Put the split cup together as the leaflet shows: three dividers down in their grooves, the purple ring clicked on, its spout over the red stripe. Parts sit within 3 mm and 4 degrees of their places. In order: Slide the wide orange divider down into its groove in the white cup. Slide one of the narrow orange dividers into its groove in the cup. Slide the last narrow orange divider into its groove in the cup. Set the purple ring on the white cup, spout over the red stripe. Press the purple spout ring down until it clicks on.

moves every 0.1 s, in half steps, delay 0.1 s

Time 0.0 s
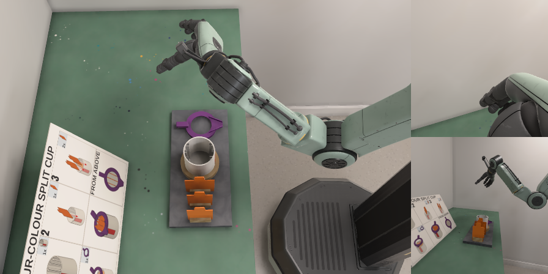C565 R476701407429564530539500592115t519487648i527625649m505626650r484626645e572724352

hold
Rm500498500
Ri497500500m500477498r500488501
Ri495500500m501448482r500451492
Ri493500499m502436455r502430465
Rm502455450r503442438
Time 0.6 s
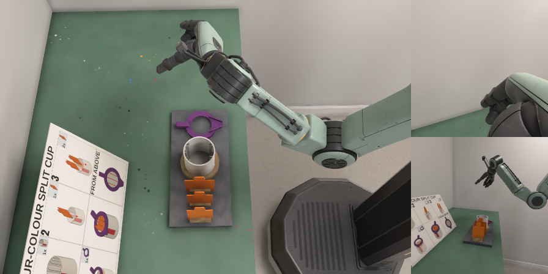C565 R476701407429564530539500592098t519487648i523624649m506584639r483590642e572724352

Rm502481466r503474446
Rm501496487
Rm500499493r500500492
Ri500501500m500500494
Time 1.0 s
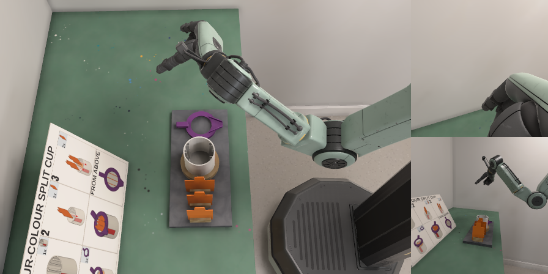C565 R476701407429564530539500592081t520487647i520621650m508553595r486548581e572724352

R501500498501498498500t500503501i500497500
R502502494505494497500t500507501i500493500
R505504488512488495500t500510501i500491500
R507506482518482492500t500511500i500491500
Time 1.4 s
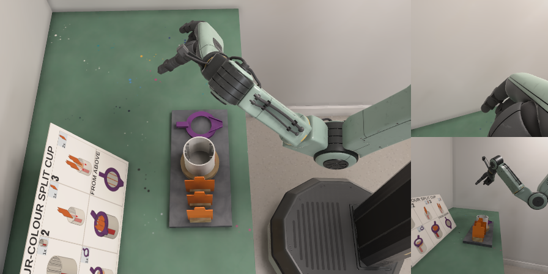C565 R477702406430564530536497593072t520492649i520615650m508553590r486548580e573724351

R510508477522478490500t500510500i500490500
R510508477523476491500t500510500i500490500
R510510477525476490500t500510500i500490500
R510510477525474490500t500511500i500490500
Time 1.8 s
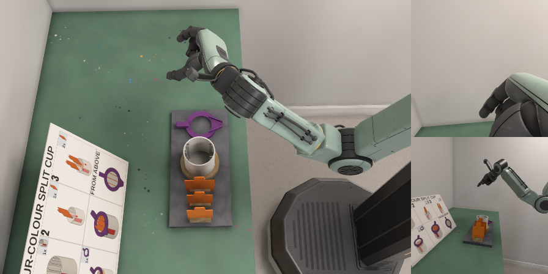C565 R479704401430565529519479596053t520506649i520602650m508553590r486548580e582728349

R511512475522474490500t500511500i500489500
R511512475522474490500t500510500i500494500
R510512477523472491500t500510500i500495500
R510510477523472491500t500502500i500495500r500500499
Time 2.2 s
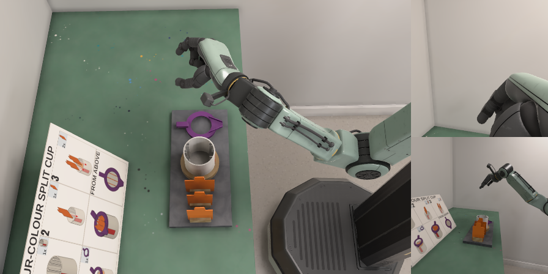C565 R481706395430566527498461592034t520519649i520591650m508552590r486548580e593732348

R510510477523472491500t501514498i502481497m500500497r500500497
R510512477522472493500t499500500i500498500m500500501r500500499
R510514477522472493500t499500500i499502500m500500501r500500501
R511512478522472493500t499497501i498508501
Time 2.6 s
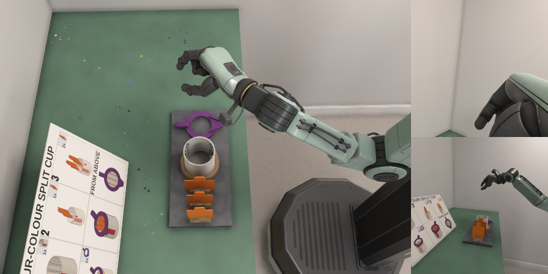C565 R483709390429567523476446581022t520526648i521582649m508552589r487548579e605734347

R511512478521472494500
R510514477522472495500
R510514477522470495500i500501500
R511514478522470495500
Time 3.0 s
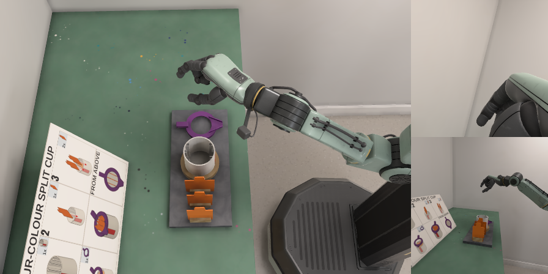C565 R485711385428567520457435563026t519525649i519587650m508552590r486548580e615735346

R511516478522470495500
R508518478521470494500
R508516478520472496500
R508516478521472497500
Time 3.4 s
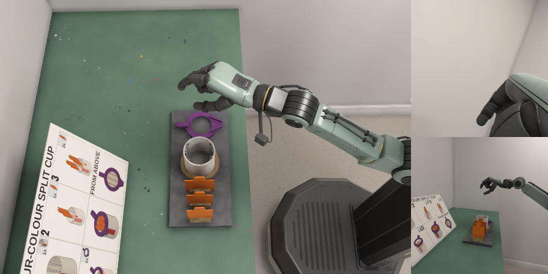C565 R487715379427567515442429540026t519525649i520587650m508552590r486548580e623735345

R508516481521474497500
R508516481520474498500
R508516481518474497500
R508518481518474497500
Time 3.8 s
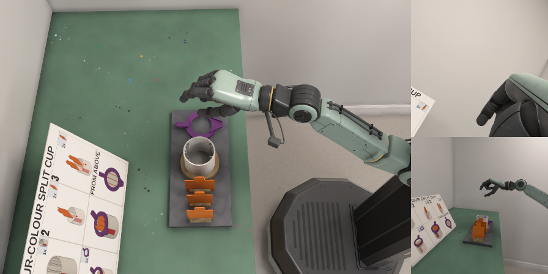C565 R489718375426566511435425515026t519525649i520587650m508552590r486548580e627734343

R507520480520472498500
R508520478521472500500
R510518477521472500500
R510520477523470501500
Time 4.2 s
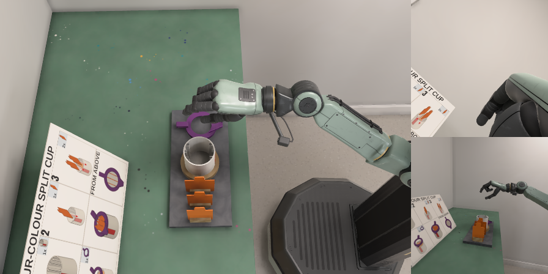C565 R491722370425566507434425490026t519525649i520588650m508552590r486548580e628734341

R508520478523470501500
R508522478523470501500
R508524478524472500500
R508524478524472500500
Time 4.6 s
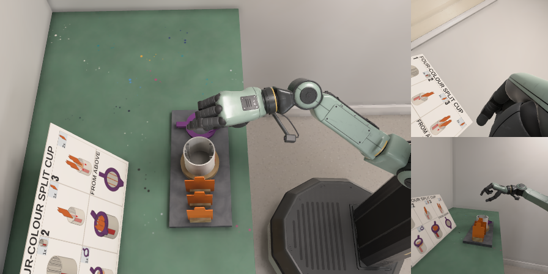C565 R493727365423564502440429463026t519525649i520588650m508552590r486548580e627734341

R508524478523472501500
R510524477523472501500
R510524477524472502500
R510524479524472502500
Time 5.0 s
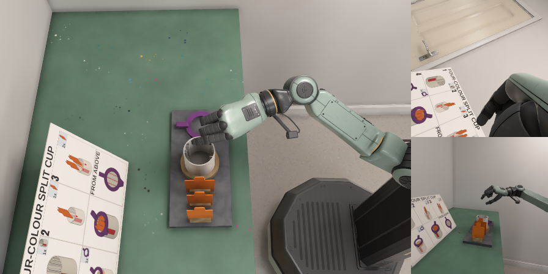C565 R495732359422563498451438439026t519525649i520588650m508552590r486548580e625735342

R510526479523472504500
R510526477523474504500
R510526477524474502500
R510526477524474502500
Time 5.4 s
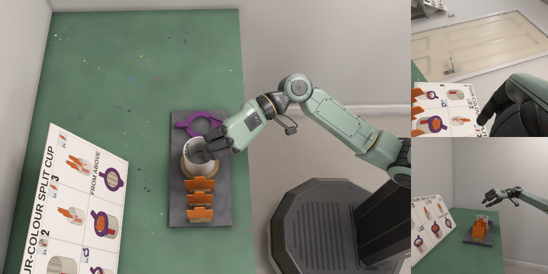C565 R497737354421561494468450420026t519525649i520588650m508552590r486548580e622735343

R508526478524474502500
R508528478526476504500
R508526478525476505500
R508524478523478504500
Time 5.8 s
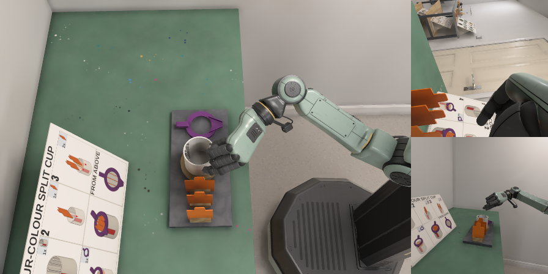C565 R499744349420560491486466407026t519525649i520588650m508552590r486548580e620735345

R508522481521480503500
R507518485516484503500
R503512490511488502500
R502506494
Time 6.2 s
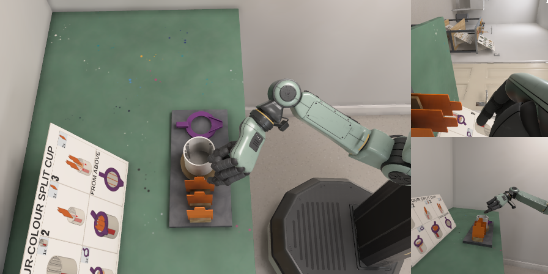C565 R500748345420559488500480402026t519525649i520588650m508552590r486548580e618735346

hold
hold
hold
R497504500t500504500i500497500
R494510500t500506500i500496500
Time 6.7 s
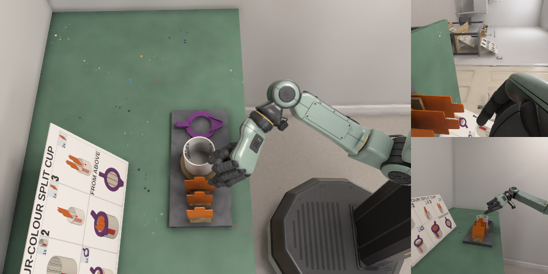C565 R500748345420559488501481402026t519525649i520587650m508552590r486548580e618735346

R493514499t500506500i500496500
R491516498t500505500i500496500
R489520498t500505500i500496500
R487524500t500505500i500495500
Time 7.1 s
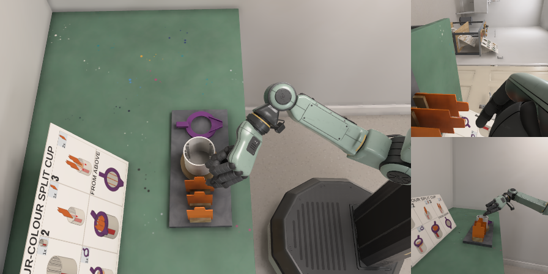C565 R499752344420559488501481402017t519532649i520583650m508552590r486548580e617735346

R487524500t500505500i500495500
R486524498t500505500i501495500
R487522500t500505500i501495500
R490518499t500505500i501495500
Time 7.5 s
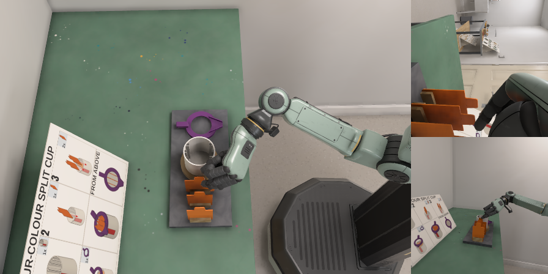C565 R495757344420559488501481402007t520538649i521577650m508552590r486548580e616735347

R493512499t500505500i500495500
R494510500t500505500i500495500
Rt500505500i500495500
Rt500505499i501495500
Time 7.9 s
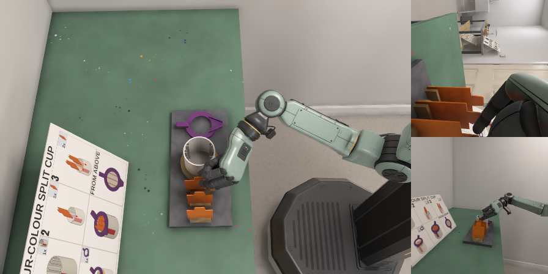C565 R494760344420559488501481402000t520544649i521571650m508552590r486548580e614735347

R500500500t500506499i501495500
Rt500504500i501495500
Rt500500499i500498500
Rt500503498i500495498m500500499r500500499
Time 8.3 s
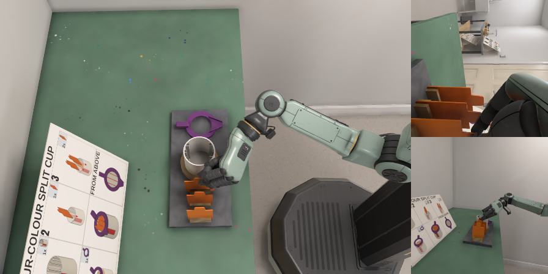C565 R494760344420559488501481402000t520548649i522567651m508552590r486548580e614735347

Rt501508497i501492497m500499496r500500496
Rt501510497i501491496
Rm500500496r500500496
Rm500500496r500500497
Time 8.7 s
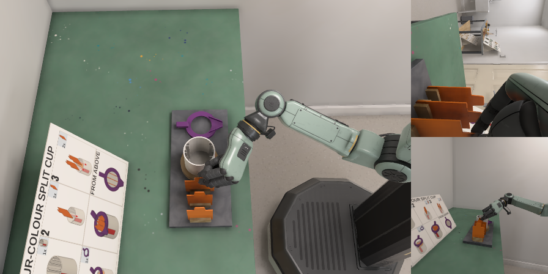C565 R494760344420559488501481402000t520549648i522565650m508552586r487548576e614735347

Rm500500496r500500497
Rm500500496r500501497
R500498500
R500486500m500500496r500501497
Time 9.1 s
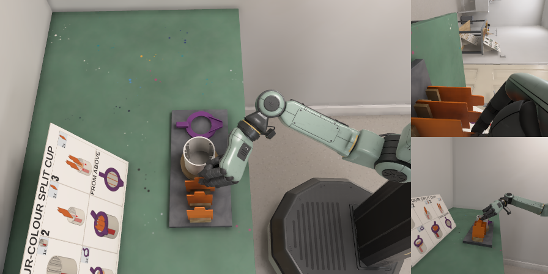C565 R494760344420559488501481402000t520549648i522565650m508552581r486549572e614735347

R500470500
R500446500m500501497r500501497
R500426500
R499412502
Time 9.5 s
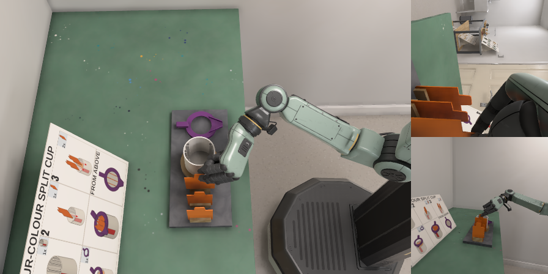C565 R494751344420559488501481402000t520549648i522565650m508553577r486550569e614735348

R498408509m500501499r500501499
R497426537
R495452567
R494478581
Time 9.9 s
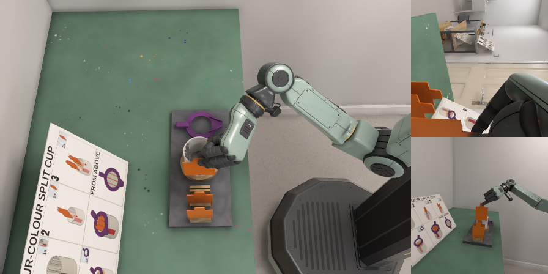C565 R494734350420559488501482402000t520549648i522565650m508554576r486551568e608734351

R494496581
R496504563
R499504538
R498502517
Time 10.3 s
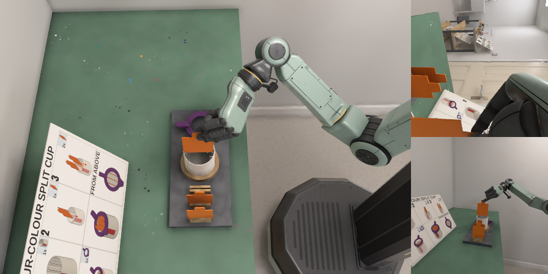C565 R493732365420559487502481402000t520549648i522565650m508554576r486551568e601733357

R499500504
hold
hold
R502508501
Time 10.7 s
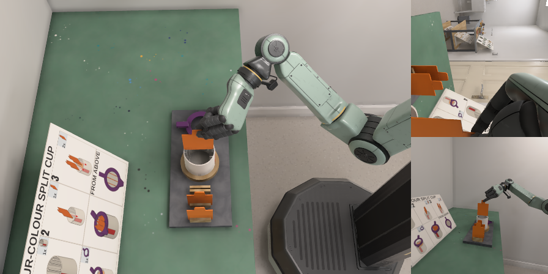C565 R493733366420559488501481402000t520549648i522565650m508554576r486551568e600733358

R503516500
R503522500
R500524500
R500526500
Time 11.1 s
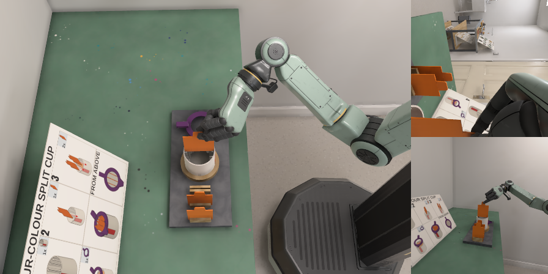C565 R493736366420559488501481402000t520549648i522565650m508554576r486551568e601733358

R500534500
R500550500
R501564498
R501568498
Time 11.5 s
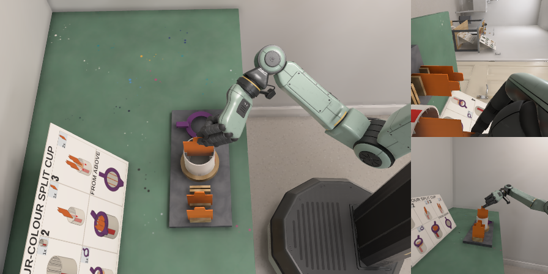C565 R493746366420559488501481402000t520549648i522565650m508554576r486551568e603733356

R500562500
R502546501500500500500
R503528500
R501514498
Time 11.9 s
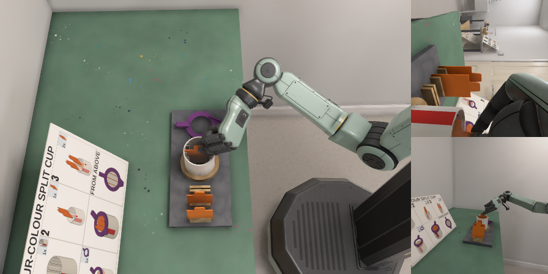C565 R493758366420559488501481402000t520549648i522565650m508554576r486551568e605734355

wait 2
Rt502509497m500500499
Rt502507498i501493498
R500502500t500502499i500498499m501500500
Rt500499500i500501500m500500501
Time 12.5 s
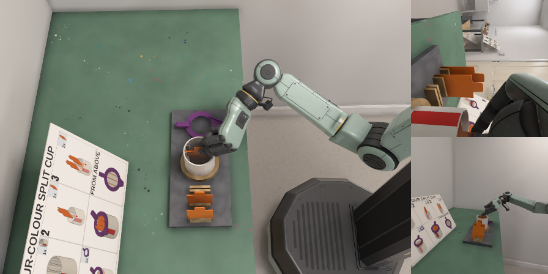C565 R493759366420559488501481402000t520549648i522566650m508554576r486551568e605734355

R500502500
Rt500499500
R502498501t500499500i500501500
R504494501t500497500i499503500
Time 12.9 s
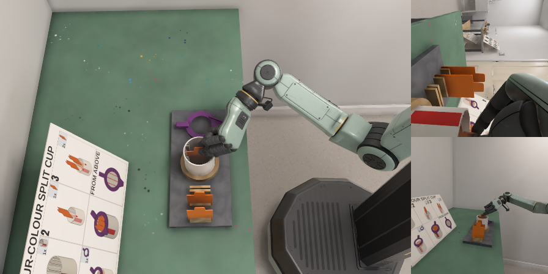C565 R493759366420559488501481402000t519547648i522567650m508554577r486551568e605734355

R516486500t500492500i499507500m500500502r500499503
R526478494t500489500i499510500m500498508r500498507
R527476468t500487500i498512500m500499506r500497508
R522478437i499508500m500497506r500499507
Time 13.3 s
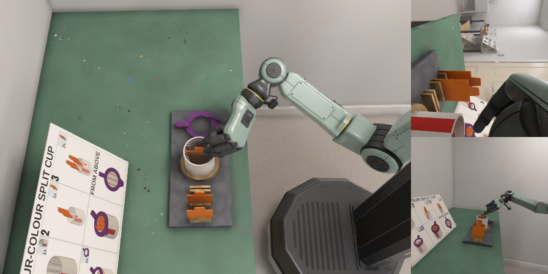C565 R497756365420559488501481402007t519538648i521575650m508553582r487549573e608734353

R513486414m500499504r500500505
R508496404m500499504r500500503
R506498407
R505498417m500501502
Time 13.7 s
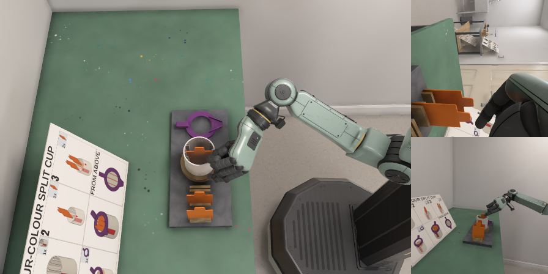C565 R500753346420560488501482402016t519531648i520582650m508551587r487549579e617735346

R502498439m500501502
R501498462
R500500482
R500500494
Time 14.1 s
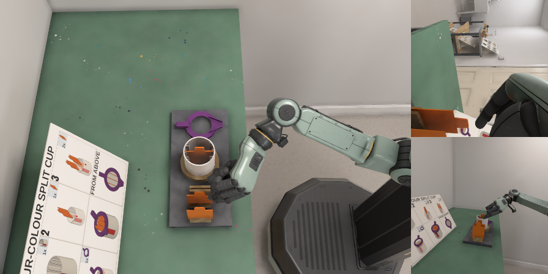C565 R500753334420559488501482402017t519531648i520582650m508552589r487548579e622735344

hold
hold
R497506500t500502500i500497500r500500501
R493510499t500504500i500496500
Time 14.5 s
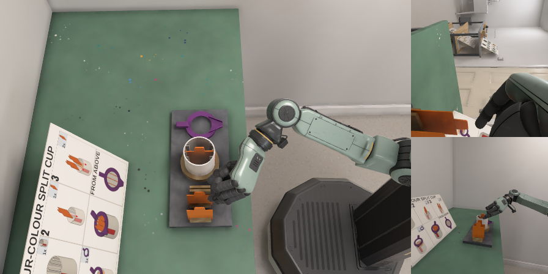C565 R500753334420559488501481402017t519531648i520582650m508552589r487548579e623735344

R487516500i500496500
R484520500t500503500i500495500
R484520500t500503500i500495500
R487520500i501495500
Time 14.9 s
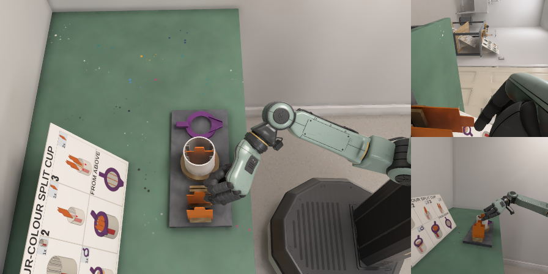C565 R497757334420559488501481402010t519535648i521576650m508552589r487548580e621735345

R490516499t500503500i501495500
R493512499t500503500i501495500
R496506499i500495500
Rt500503500i500495500
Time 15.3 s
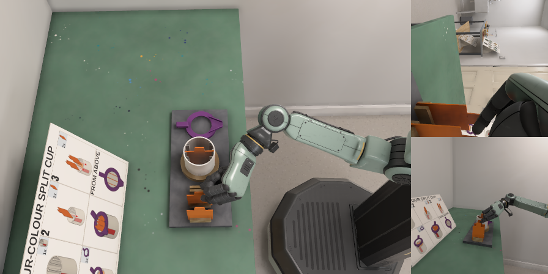C565 R495760334420559488501481402003t520539648i522570650m508552589r487548580e619735345

R500500500t500503500i501495500
Rt500503500i501495500
Rt500503501i501496500
Rt500503501i500497500
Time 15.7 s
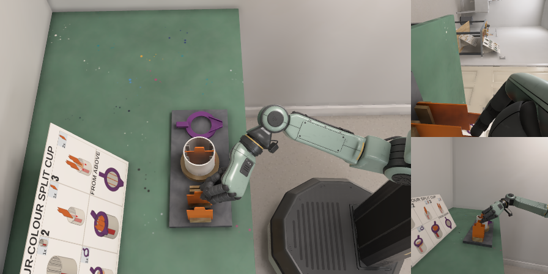C565 R495760334420559488501481402000t520542648i522564651m508552589r487548580e619735346

Rt500504500
Rt500506500
Rt500505499i500496499r500500499
Rt500508497i501492497m500500497r500500497
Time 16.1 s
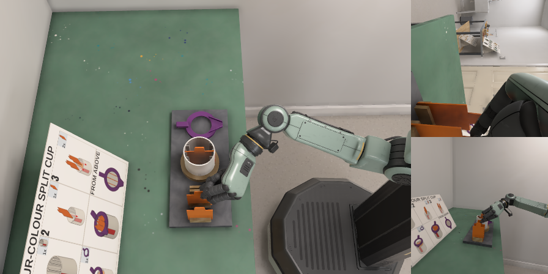C565 R495760334420559488501481402000t519545650i522563650m508552589r487548580e619735345

R500498500t501510496i502488496m500500496r500500496
R500486500r500500496
R500470500t501510497m500500496r500500497
R500446500m500500496r500500497
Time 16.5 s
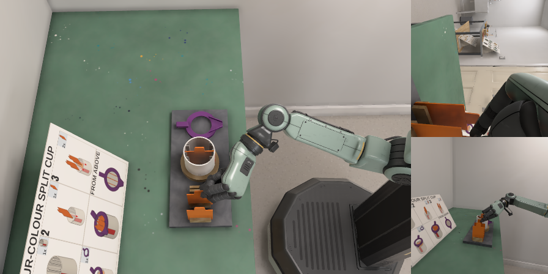C565 R495758334420559488501481402000t519545649i523561650m508552585r487549575e619735346

R499424502i502491497m500500496r500500497
R499412504m500500496r500501497
R500406513t501512497m500500496r500501497
R497412534
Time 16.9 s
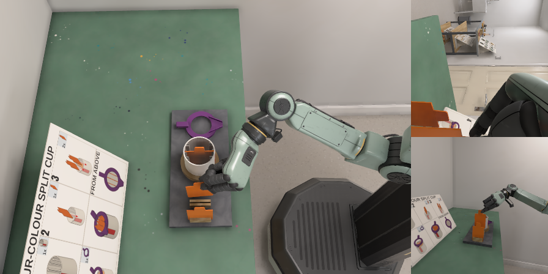C565 R495741334420559488501481402000t519545649i523561650m508552580r487549572e616735346

R496426557m500501497r500501497
R496450578
R494472593
R495490598m500501499r500502499
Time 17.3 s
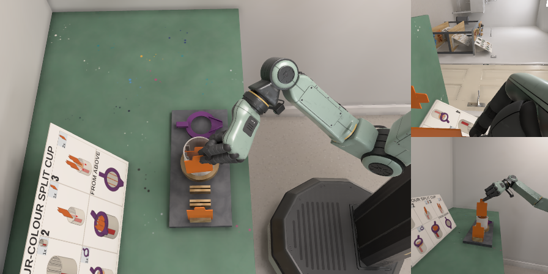C565 R495727348420559488502481402000t519545649i523561650m508553576r486550568e607734351

R496500600
R497512587
R498524567
R499530536
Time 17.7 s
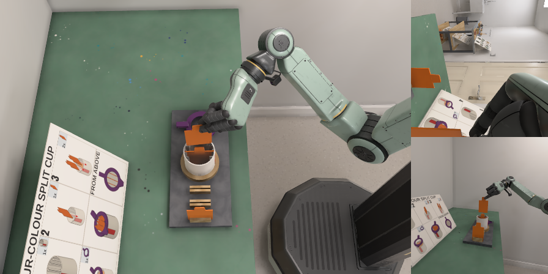C565 R494728368420559487502481402000t519545649i523561650m508554576r486552568e599732359

R498530511
R500518500t502511496
R501506498
hold
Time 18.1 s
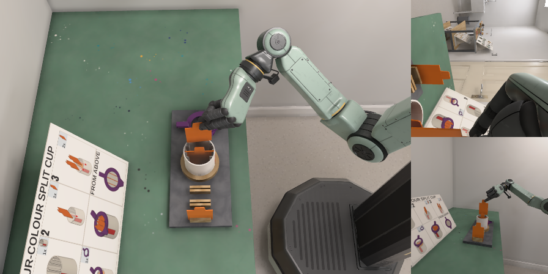C565 R494732371420559487502481402000t520545649i523561650m508554576r486552568e600732360

hold
R500502500500502500500
R498504499497504500500
R500504497496506502500
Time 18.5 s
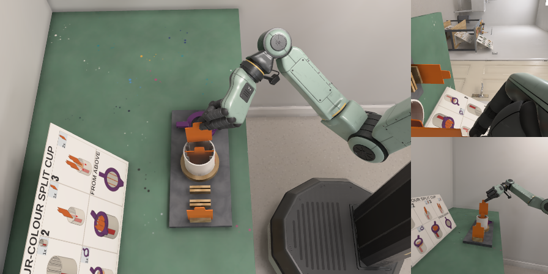C565 R494733371420559488500481402000t520545649i523561650m508554576r486552568e600732360

R501504498496506502500
R500504500497506503500
R500506500499506502500
R501512498497506500500
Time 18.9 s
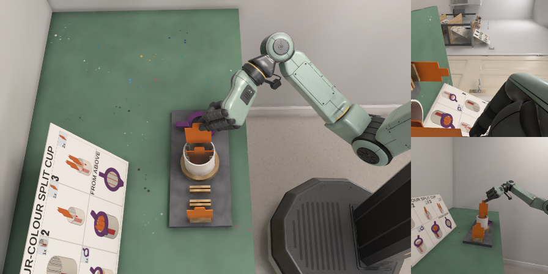C565 R494734371419557490496478402000t520545649i523561650m508554576r486552568e602733358

R500520500
R500526500
R500532500
R500548500
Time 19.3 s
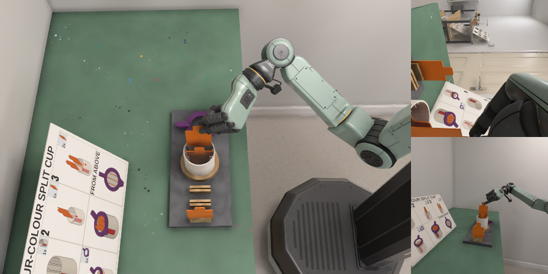C565 R494738371418557491494477403000t520545649i523561650m508554576r486552568e604733356

R501564498
R501570498
R500566500
R500552500
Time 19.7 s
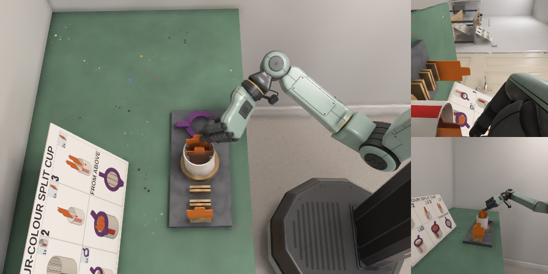C565 R494752370418557491494477403000t520545649i523561650m508554576r486552568e607734355

R502534501
R503514500t503512496
R501504498
hold
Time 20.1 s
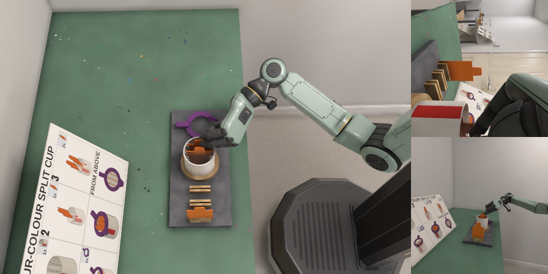C565 R494759371418557491494477403000t520545649i523561650m508554576r486552568e607734354

hold
Rt502509498i500493498
R500502500t501503499i500498499
Rt500499500i500501500
R500500503
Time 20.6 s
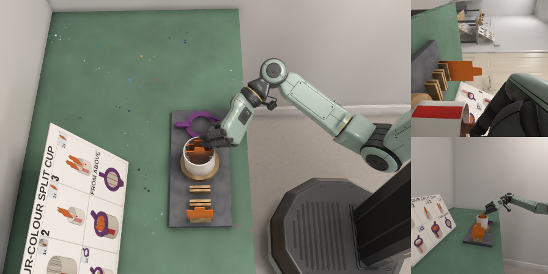C565 R494759370418557491494477403000t520544649i523560650m508554576r486552568e607734354

Ri500502501
R503496503t501500499i500503501
R517484504t501498499i500505501
R530474502t501494499i499511500m500499504r500498503
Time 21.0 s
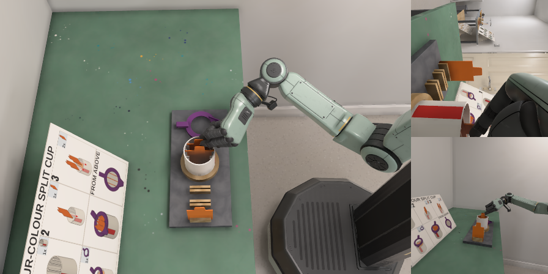C565 R495759371418557491494477403000t520542649i523562650m508554576r486552568e608734354

R527476468500498500500t499491500i497518498m500499507r500497507
R519482429503496500500t499490501i497519500m500500507r500497508
R511490404503496500500t499490501i497512500m500500504r500499507
R504496393503494500500t500494500i499504500m500500503r500499505
